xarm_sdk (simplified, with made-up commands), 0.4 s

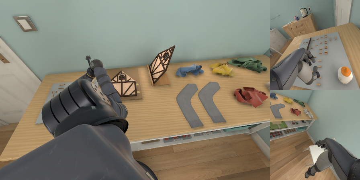R 324 -488 408, 0 0 -100, 100 0 0, 96, tips 15 -12 123, 21 106 124, 4 106 125, -13 107 122, -28 104 102. L 104 694 68, -4 26 -96, 100 -2 -4, 5, tips 17 -32 106, 18 -62 108, 6 -43 74, -10 -40 66, -21 -39 60. Base. Head 55 50. Camera 95 62 654, 37 52 -77, 82 -58 0
right.set_servo_cartesian([324.2, -487.6, 408.3, -180.0, 0.0, 90.0])
right.set_gripper_position(850)
right.move_thumb(14.9, -12.0, 123.1)
right.move_index(21.1, 105.7, 124.2)
right.move_middle(3.9, 106.3, 125.3)
right.move_ring(-12.5, 106.7, 121.6)
right.move_little(-28.2, 104.4, 102.2)
left.set_servo_cartesian([104.0, 693.7, 67.8, -177.5, -15.2, 88.4])
left.set_gripper_position(47)
left.move_thumb(17.4, -32.3, 106.0)
left.move_index(18.0, -62.2, 108.3)
left.move_middle(5.8, -43.1, 73.6)
left.move_ring(-9.6, -40.0, 65.6)
left.move_little(-21.4, -38.9, 59.6)
base.move(0.0, 0.0, 0.0)
head.move(54.8, 50.1)

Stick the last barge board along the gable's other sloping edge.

right.set_servo_cartesian([323.9, -487.2, 408.7, -180.0, 0.0, 90.0])
left.set_servo_cartesian([-14.1, 692.9, 59.3, -176.3, -17.5, 118.3])
left.set_gripper_position(49)
left.move_index(18.1, -62.6, 107.6)
left.move_middle(5.7, -43.2, 73.3)
left.move_ring(-9.6, -40.1, 65.2)
left.move_little(-21.4, -38.9, 59.5)
head.move(54.7, 50.0)
